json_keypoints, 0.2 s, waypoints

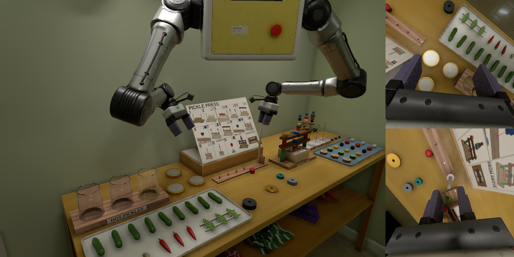R 309 -203 243, -7 25 -97, 96 28 0, 28. L 93 214 279, -35 -51 -79, -83 55 2, 94. Base. Camera -874 232 594, 95 -5 -31, -5 -100 0
{"right": {"points": [317.0, -232.6, 358.8, 285.6, -209.7, 242.8, 331.5, -196.5, 242.8]}, "left": {"points": [134.9, 274.4, 374.0, 45.1, 245.1, 280.6, 140.3, 182.4, 278.3]}, "base": [0.0, 0.0, 0.000]}

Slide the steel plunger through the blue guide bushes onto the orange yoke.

{"right": {"points": [314.7, -226.7, 335.7, 283.4, -203.3, 219.7, 329.3, -190.2, 219.8]}, "left": {"points": [134.9, 274.5, 374.0, 45.0, 245.2, 280.6, 140.2, 182.5, 278.3]}, "base": [-0.1, 0.0, 0.000]}
